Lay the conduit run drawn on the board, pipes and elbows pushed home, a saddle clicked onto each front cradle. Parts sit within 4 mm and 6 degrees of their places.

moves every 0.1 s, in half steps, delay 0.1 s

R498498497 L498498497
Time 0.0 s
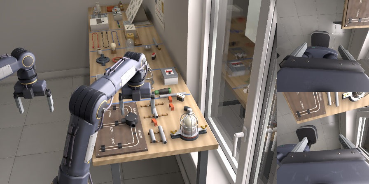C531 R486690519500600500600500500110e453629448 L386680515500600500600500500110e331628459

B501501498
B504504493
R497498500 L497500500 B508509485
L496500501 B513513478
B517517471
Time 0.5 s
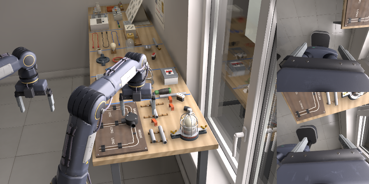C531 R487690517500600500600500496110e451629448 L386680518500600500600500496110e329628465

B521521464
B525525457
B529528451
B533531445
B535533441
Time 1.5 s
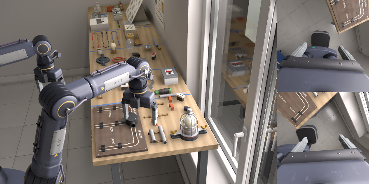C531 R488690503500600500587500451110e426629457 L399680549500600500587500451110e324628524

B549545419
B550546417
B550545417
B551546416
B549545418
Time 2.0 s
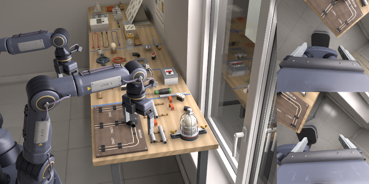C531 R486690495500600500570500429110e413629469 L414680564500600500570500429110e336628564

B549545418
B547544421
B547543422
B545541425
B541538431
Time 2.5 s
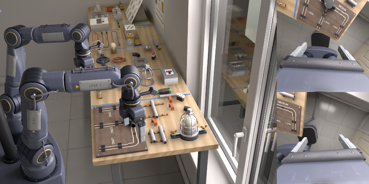C531 R482690487500600500546500411110e404629484 L433680575500600500545500411110e359628598

B538536436
B535534439
B531531446
B529528450
B525524458
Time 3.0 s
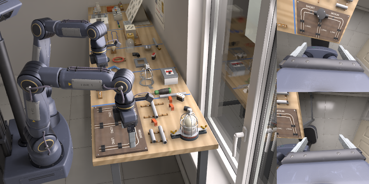C531 R477690482500600500525500403110e400629496 L448680578500600500525500403110e381628617

B521521464
B517517470
B513513478
B509509485
B504505492
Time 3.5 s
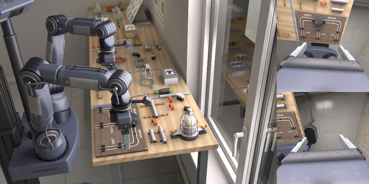C531 R474690480500600500514500401110e399629502 L456680579500600500514500401110e393628625

hold
hold
hold
hold
hold
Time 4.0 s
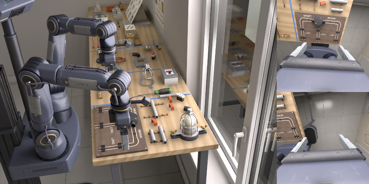C531 R474690480500600500514500401110e399629502 L456680579500600500514500401110e393628625

hold
hold
E510502
E535507
E568514
E597520
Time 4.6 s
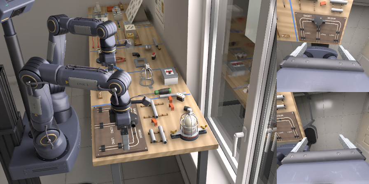C531 R474690480500600500514500401110e399629502 L456680579500600500514500401110e393628625

E610523
E603522
E578517
hold
hold
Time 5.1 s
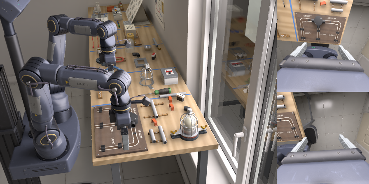C531 R474690480500600500514500401110e399629502 L456680579500600500514500401110e393628625

hold
hold
hold
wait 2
L521526493500524500490
L547556483500550500479
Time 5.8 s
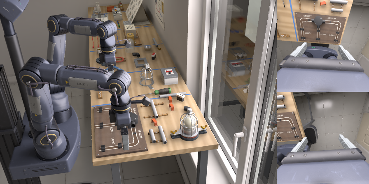C531 R474690480500600500514500401110e399629502 L460684577500600500502500400109e395629624

L558568478500560500500
L556564478500558500475
L556566478498558498500
L556566480498558498490
L554564480500558500500
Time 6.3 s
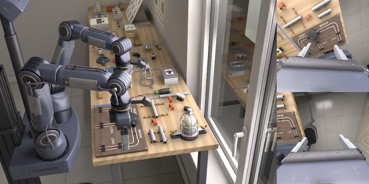C531 R474690480500600500514500401110e399629502 L474700572500600500453500412068e411636617

L554564480500558500489
L556564478498558498500
L556564480498558498490
L554566480500560498500
L552566480500560500489
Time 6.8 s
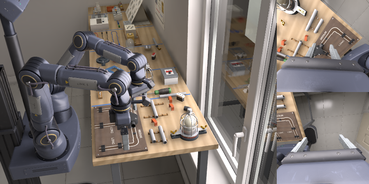C531 R474690480500600500514500401110e399629502 L490718566500600500414500449047e427649611

L547564483500560500500
L538564488498554498500
L528568490498534498500
L522572491
L513556496
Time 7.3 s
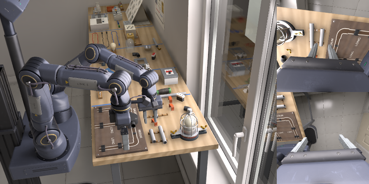C531 R474690480500600500514500401110e399629502 L500737561500600500401500485036e438663606

L502532500
L498512502
L498506502
L498502502
hold
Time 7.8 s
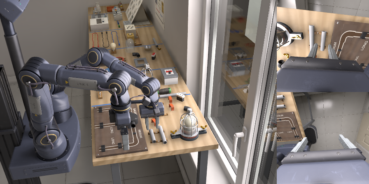C531 R474690480500600500514500401110e399629502 L501743561500600500401500485036e439665606

hold
hold
hold
L495498503
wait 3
L498522502500502500500
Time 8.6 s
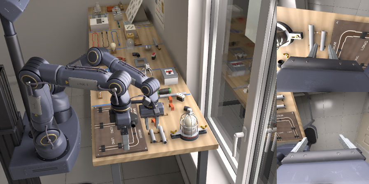C531 R474690480500600500514500401110e399629502 L500743561500600500401500484036e439664606

L498546502
L497558504500502500500
L497554504
L498538502
L498516502
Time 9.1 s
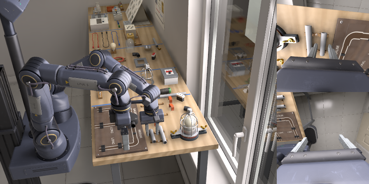C531 R474690480500600500514500401110e399629502 L500755562500600500401500486036e441669606

L500504502
hold
hold
L498498502500500500464
hold
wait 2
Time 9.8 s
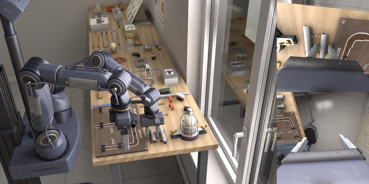C531 R474690480500600500514500401110e399629502 L501756562500600500401500486036e441670606

hold
hold
hold
hold
R514514543500522498490 L498458502
R528528581501544496480 L498418502
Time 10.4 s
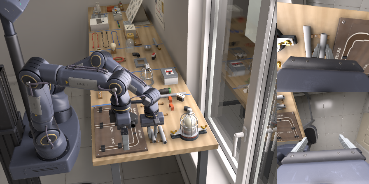C531 R474690480500600500512500401110e399629503 L500756562500600500401500486018e441668606

R533534600501552494500 L495404503
R534534596503552492471 L491414509
R534534594503550494500 L484426524
R534532594503550494479 L478440541
R536534598505552495500 L465464568
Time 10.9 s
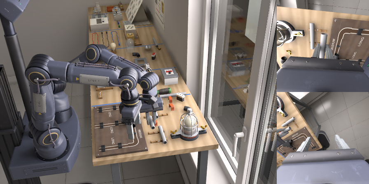C531 R485700506505600500465502406074e405629510 L498733565500600500401500486018e435657611

R532532594505552495490 L452488588
R534534596505552493500 L444502603
R534532594507550493490 L442508604
R534532594507552495500e536510568 L446512599
R534532594507552495491e535514574 L450514589
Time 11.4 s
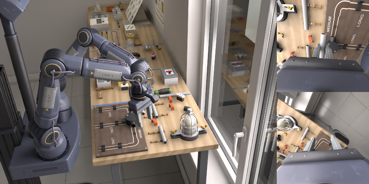C531 R495710532510599502425509434050e415631525 L485732590500600500401500486018e422643631

R535534592509550493500e534518572 L452516588
R535536590509550493490 L450518589
R530542579509550495500 L455526580
R530552569509548495500 L461536569
R525558548507528497500 L475552545
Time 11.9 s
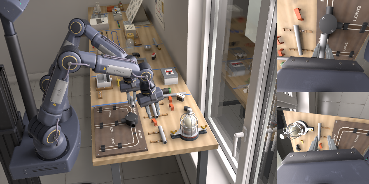C531 R505721556515599502404515477031e424637544 L473738614500600500401500486018e412639644

R521564534503510496500 L484562528
R516570517500502498500 L490542513
R511572506
R508554501
R504530501
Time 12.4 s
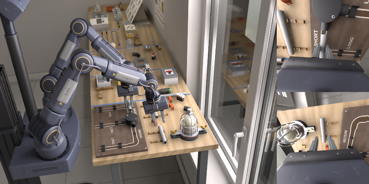C531 R510740563517599502402517486031e432645551 L470748619500600500401500486018e414641645

R502514500
R500506500
hold
hold
hold
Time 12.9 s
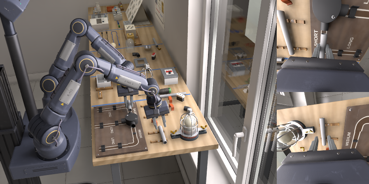C531 R511743563517599502403517485031e433646551 L470748619500600500401500486018e414641645

hold
hold
R496498497 L500500498
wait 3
R502522500
R506546501
R506556501
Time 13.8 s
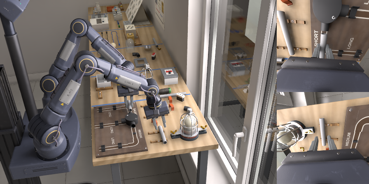C531 R511746563517599502403517485031e436648552 L471748619500600500401500486018e415641645

R506550501
R502536500
R502516500
R500504500
R498500500
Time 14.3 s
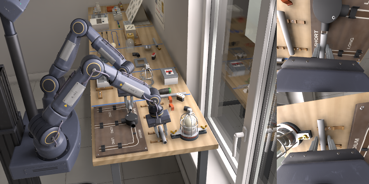C531 R513756563517599502403517485031e440652553 L471748619500600500401500486018e415641645

R498500500502502500469
hold
hold
hold
hold
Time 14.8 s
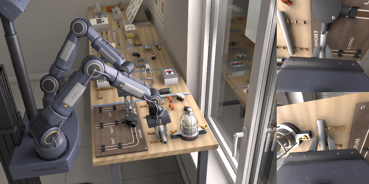C531 R513756563517599503402517486027e440652553 L471748619500600500401500486018e415641645

hold
hold
hold
R498458500
R498418498 L496498499
R497404495
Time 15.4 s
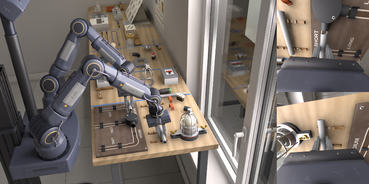C531 R513750563517598503402517486018e436648552 L471748619500600500401500486018e415641645

R496414489 L496498497
R493420477499498504500
R490426462498498510500
R483440439498500516500
R479460424497500522500
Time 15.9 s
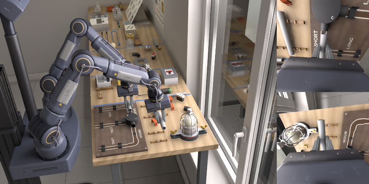C531 R511728557512599502402512485018e431642544 L470748619500600500401500486018e415641645

R482490431497500518500
R486512445498500512500
R490514472499500508500
R495506491
hold
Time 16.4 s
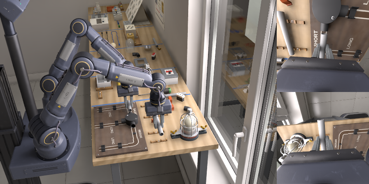C531 R508727543500600501401500485018e434642540 L470748619500600500401500486018e415641645

hold
R498498500
hold
L498502500
L498506500
L498510500
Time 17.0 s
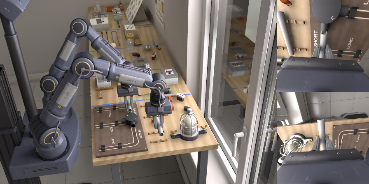C531 R508728543500600501401500486018e434642540 L470749619500600500401500486018e415641645

L498510500
L498510500
L500510500
L500510498
L499506496
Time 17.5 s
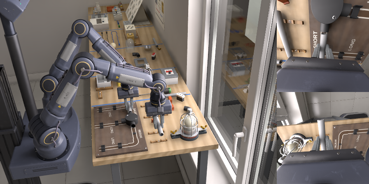C531 R508728543500600501401500486018e434642540 L470752618500600500401500486018e417642645

L499504492
L500502488
L500500488
L500498488
L500498486
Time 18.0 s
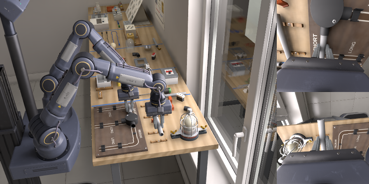C531 R508728543500600501401500486018e434642540 L471753616500600500401500486018e418643643

L500498488
L500498488
L500498488
L500498488
L499498492
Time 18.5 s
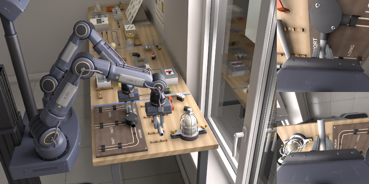C531 R508728543500600501401500486018e434642540 L471753613500600500401500486018e419643641

L499498496
hold
hold
L498498498500498500513
hold
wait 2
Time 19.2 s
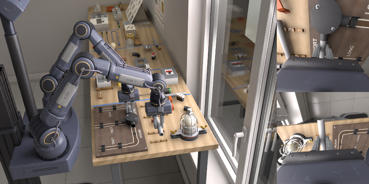C531 R508728543500600501401500486018e434642540 L471753613500600501401500485018e419643641

hold
hold
L498498502
hold
hold
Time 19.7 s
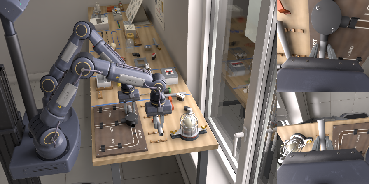C531 R508728543500600501401500486018e434642540 L471753613500600500401500485031e419643641

hold
hold
R464506521 L497460506
R429514544 L496424514
R413518554498500498500 L491416531
R413524554 L490426549
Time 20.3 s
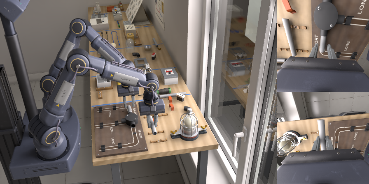C531 R493731552501600500401501486018e425637542 L470738618500600500401500485031e412639644

R417534552 L489436569
R429542544 L486448581
R445554532 L486454589
R467558519 L487464585
R482546509 L489486573
